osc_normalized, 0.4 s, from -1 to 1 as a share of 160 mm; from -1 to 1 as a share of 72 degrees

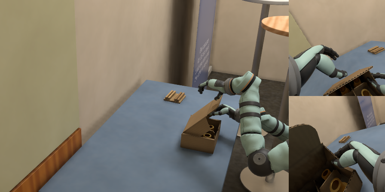R 565 -85 95, 89 38 -25, 39 -92 0, 0, tips 13 33 104, 18 44 106, 4 44 105. L 566 2 222, 33 -45 -83, -93 -1 -37, 50, tips 12 -8 105, 18 -71 105, 4 -70 106. Base. Camera 374 1384 832, 29 -86 -42, -94 -33 4

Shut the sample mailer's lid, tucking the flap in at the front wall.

[0.000, 0.000, 0.000, 0.000, 0.000, 0.000, 1.00, 0.000, 0.000, 0.000, 0.000, 0.000, 0.000, 0.000, 0.000, 0.000, -0.162, -0.005, -0.231, 0.000, 0.000, 0.007, -0.24, 0.000, 0.000, 0.000, 0.000, 0.000, 0.000, 0.000, 0.000, 0.000, 0.000, 0.000, 0.000]
